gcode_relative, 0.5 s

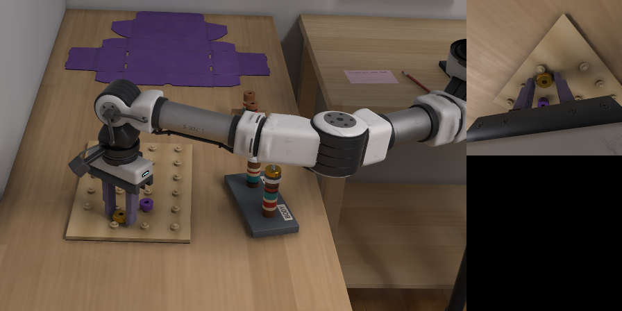R 863 229 30, 0 0 -100, 90 -44 0, 38. Base. Camera 570 1344 866, 7 -85 -52, -99 -12 6

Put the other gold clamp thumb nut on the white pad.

G91 G1 X-0.1 Y-0.4 Z-2.3 A0.0 B0.0 C-0.5 S17.9
